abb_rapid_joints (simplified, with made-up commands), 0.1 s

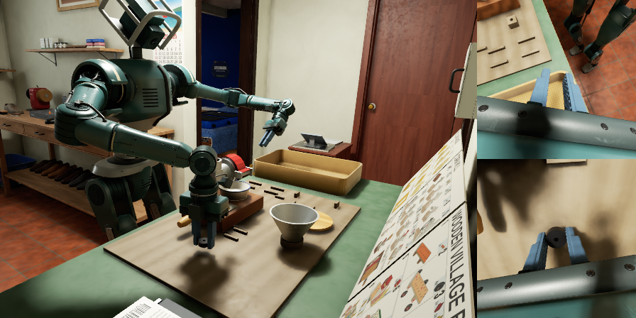R joints 72 55 -87 78 -98 76 -64, 511 -370 40, 0 0 -100, 100 -3 0, 29. L joints 64 60 -66 78 -59 95 -119, 439 299 147, -29 -63 -72, -74 63 -24, 22. Torso joints 467. Base. Camera 852 -991 450, -37 89 -27, 92 39 3
T_ROB_R: MoveAbsJ [72.0,54.6,-87.2,77.7,-97.7,76.0,-64.3], v10, fine, tool0;
T_ROB_R: g_MoveTo 29.1;
T_ROB_L: MoveAbsJ [63.6,60.2,-66.3,77.7,-59.2,95.3,-119.3], v10, fine, tool0;
T_ROB_L: g_MoveTo 21.5;
Set_torso [466.6];
Set_base [0.0,0.0,0.0];

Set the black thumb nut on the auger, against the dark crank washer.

T_ROB_R: MoveAbsJ [72.8,54.9,-86.8,78.3,-97.4,77.2,-64.2], v100, fine, tool0;
T_ROB_R: g_MoveTo 24.2;
